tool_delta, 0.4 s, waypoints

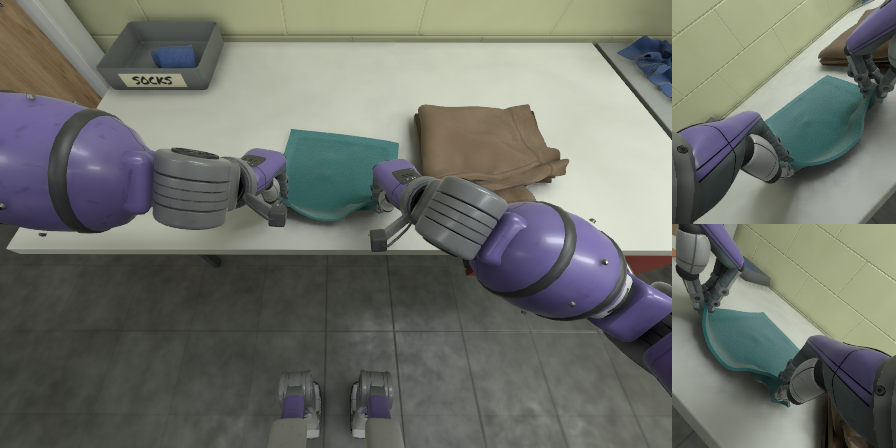R 82 412 264, -4 98 17, -24 -18 96, 0, tips 15 39 126, 22 52 126, 5 51 125, -13 47 122. L -104 400 270, 2 100 9, -21 9 -97, 0, tips 15 -38 125, 21 -51 126, 3 -47 125, -13 -47 122. Base. Head 0 62. Camera 1252, 0 88 47, 100 0 0

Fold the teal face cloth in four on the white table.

R493508480505500502500t506544475i496472486m500487494r500500500 L494486483498500500500t506458476i497526486m503511493r500499500 B500500500
